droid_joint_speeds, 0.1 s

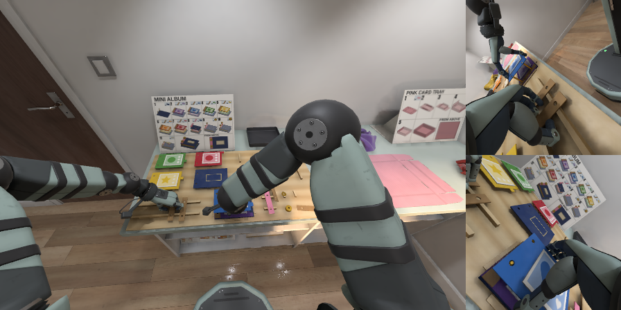R joints 131 -11 43 119 43 20 29, 445 -2 56, 2 1 -100, 100 5 2, 81, tips 13 -18 100, 18 93 102, 4 89 105, -11 90 102. L joints 128 33 4 106 -13 -32 -106, 433 220 21, 0 0 -100, -1 100 0, 19, tips 13 -18 91, 14 -61 92, 5 -37 62, -8 -33 55. Torso joints 680. Base. Camera 136 -3 616, 70 -4 -71, -6 -100 0

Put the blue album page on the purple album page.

[-0.14, -0.07, -0.08, -0.06, -0.02, 0.10, 0.02, 0.00, 0.000, 0.000, 0.000, 0.000, 0.000, 0.000, 0.000, 0.000, 0.000, 0.000, 0.000, 0.000, 0.00, 0.00, 0.00, 0.00, 0.00, 0.00, 0.00, 0.76, 0.000, 0.000, 0.000, 0.000, 0.000, 0.000, 0.000, 0.000, 0.000, 0.000, 0.000, 0.000, 0.000, 0.000, 0.000, 0.00]
